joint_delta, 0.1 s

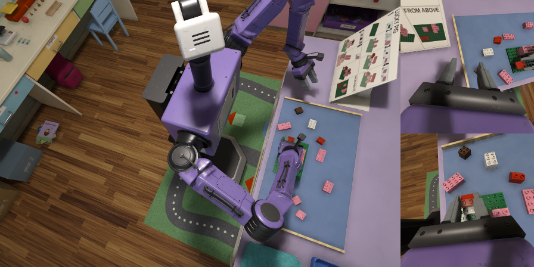R joints 93 22 51 102 -45 -9 128, 419 79 59, 1 74 -67, 100 -1 0, 30. L joints 150 15 -28 137 129 -46 28, 431 343 155, 64 -24 -73, -33 -94 2, 48. Torso joints 788. Base. Camera 258 -362 1077, -24 30 -92, 92 36 -13

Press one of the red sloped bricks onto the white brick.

R503496498501501504501470 L531512508500469555504500 B500500500
